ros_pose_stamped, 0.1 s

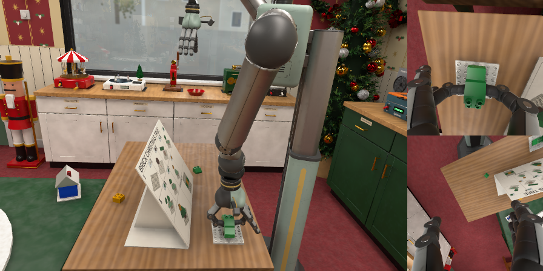R 409 -39 526, 0 0 -100, 0 100 0, 126, tips 0 -75 145, 23 74 147, 0 74 147, -23 74 147. L 124 448 44, -5 -2 -100, 96 28 -6, 25, tips 0 23 127, 23 -86 142, 0 -21 125, -23 -78 145. Base. Camera 64 1168 621, 20 -91 -36, -97 -24 6
right_pose: {position: {x: 0.4090, y: -0.0391, z: 0.5257}, orientation: {x: 0.000, y: -1.000, z: 0.000, w: 0.001}}
right_gripper: {position: 0.1261}
right_thumb: {thumb_x: 0.0000, thumb_y: -0.0753, thumb_z: 0.1451}
right_index: {index_x: 0.0230, index_y: 0.0736, index_z: 0.1467}
right_middle: {middle_x: 0.0000, middle_y: 0.0736, middle_z: 0.1467}
right_ring: {ring_x: -0.0230, ring_y: 0.0736, ring_z: 0.1467}
left_pose: {position: {x: 0.1236, y: 0.4478, z: 0.0437}, orientation: {x: -0.601, y: -0.798, z: 0.025, w: 0.016}}
left_gripper: {position: 0.0253}
left_thumb: {thumb_x: 0.0000, thumb_y: 0.0225, thumb_z: 0.1268}
left_index: {index_x: 0.0230, index_y: -0.0858, index_z: 0.1420}
left_middle: {middle_x: 0.0000, middle_y: -0.0205, middle_z: 0.1249}
left_ring: {ring_x: -0.0230, ring_y: -0.0780, ring_z: 0.1452}
base: {forward: 0.0000, left: 0.0000, turn_left: 0.000}

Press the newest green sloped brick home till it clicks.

right_pose: {position: {x: 0.4093, y: -0.0379, z: 0.5259}, orientation: {x: 0.000, y: -1.000, z: 0.001, w: 0.002}}
left_pose: {position: {x: 0.1235, y: 0.4476, z: 0.0326}, orientation: {x: -0.601, y: -0.798, z: 0.027, w: 0.017}}
left_gripper: {position: 0.0108}
left_thumb: {thumb_x: 0.0000, thumb_y: 0.0067, thumb_z: 0.1203}
left_index: {index_x: 0.0230, index_y: -0.0857, index_z: 0.1420}
left_middle: {middle_x: 0.0000, middle_y: 0.0021, middle_z: 0.1171}
left_ring: {ring_x: -0.0230, ring_y: -0.0781, ring_z: 0.1450}
base: {forward: 0.0002, left: -0.0001, turn_left: 0.000}
